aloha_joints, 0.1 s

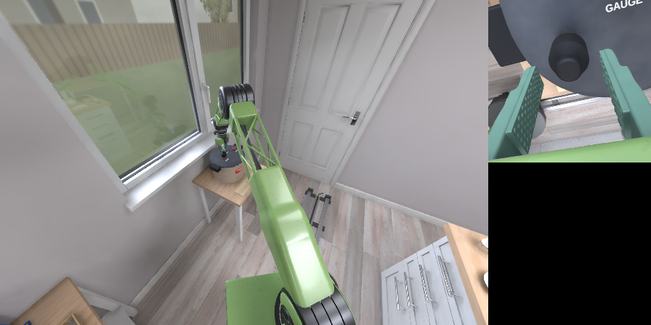R joints -12 60 72 0 48 -39, 1034 202 295, 0 0 -100, 78 -63 0, 54. Torso joints 838. Base. Head -8 41. Camera 24 183 1048, 75 -10 -66, -14 -99 0
[-0.204, 1.042, 1.254, 0.001, 0.842, -0.684, 0.52, 0.838, 0.000, 0.000, 0.000, -0.138, 0.715]

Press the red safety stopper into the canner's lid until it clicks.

[-0.193, 1.023, 1.253, 0.003, 0.868, -0.697, 0.52, 0.838, 0.000, 0.000, 0.000, -0.135, 0.716]
